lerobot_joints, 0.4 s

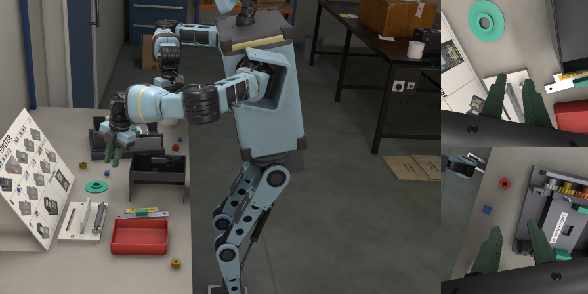R joints 101 27 -92 126 86 -89 -27, 316 -67 177, 0 0 -100, 79 61 0, 34. L joints 113 61 -111 107 80 -69 -73, 486 346 145, 20 4 -98, -84 52 -15, 23. Torso joints 489. Base. Camera 283 1873 959, -9 -89 -44, -100 6 7
{"right_j1.pos": 101.1, "right_j2.pos": 26.6, "right_j3.pos": -91.8, "right_j4.pos": 126.5, "right_j5.pos": 85.5, "right_j6.pos": -89.3, "right_j7.pos": -27.5, "right_grip.pos": 31, "left_j1.pos": 112.5, "left_j2.pos": 60.6, "left_j3.pos": -111.3, "left_j4.pos": 106.8, "left_j5.pos": 79.5, "left_j6.pos": -69.3, "left_j7.pos": -72.7, "left_grip.pos": 21, "t1.pos": 489.0, "forward.pos": 0.0, "left.pos": 0.0, "turn_left.pos": 0.0}

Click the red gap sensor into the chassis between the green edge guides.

{"right_j1.pos": 93.6, "right_j2.pos": 21.4, "right_j3.pos": -100.5, "right_j4.pos": 125.2, "right_j5.pos": 73.7, "right_j6.pos": -84.3, "right_j7.pos": -45.9, "right_grip.pos": 31, "left_j1.pos": 110.3, "left_j2.pos": 65.7, "left_j3.pos": -108.5, "left_j4.pos": 90.4, "left_j5.pos": 88.8, "left_j6.pos": -72.1, "left_j7.pos": -81.6, "left_grip.pos": 21, "t1.pos": 488.8, "forward.pos": 0.0, "left.pos": 0.1, "turn_left.pos": 0.0}
